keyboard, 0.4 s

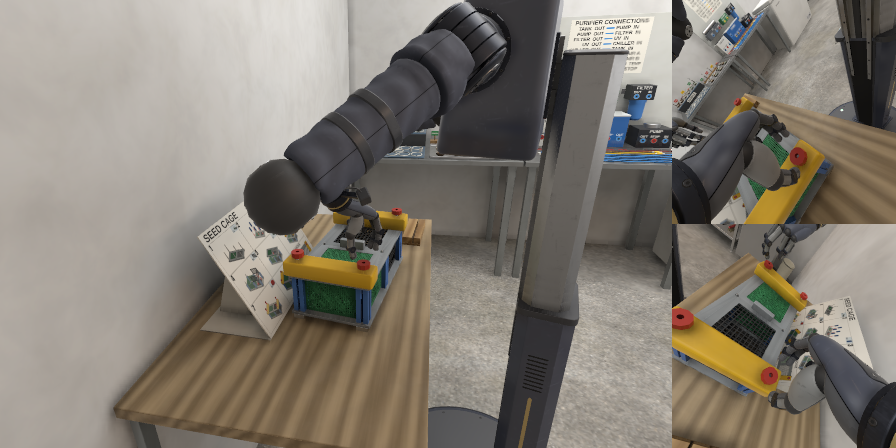R 7 430 1230, 0 100 0, -35 0 -94, 50, tips 15 15 124, 24 80 125, 6 80 125, -10 41 66, -21 39 60. L 48 430 847, 0 100 -1, -73 -1 -68, 50, tips 15 -14 124, 24 -79 125, 6 -80 125, -10 -40 66, -22 -40 59. Base. Camera 647, -1 40 92, 100 3 0

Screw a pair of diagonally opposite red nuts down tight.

R> d1 f5 s4 q9 x1 L> a1 f5 s1 q9
